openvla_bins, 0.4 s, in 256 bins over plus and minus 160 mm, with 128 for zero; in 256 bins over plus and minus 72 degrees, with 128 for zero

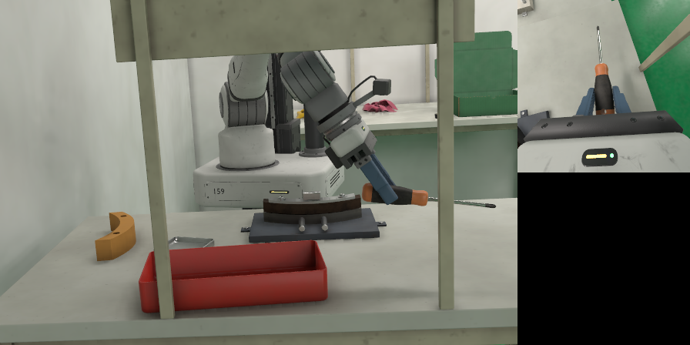R 206 31 1094, 58 81 4, -24 22 -95, 33. Camera 1255, -6 -98 -21

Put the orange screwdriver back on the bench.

133 163 128 128 131 124 0
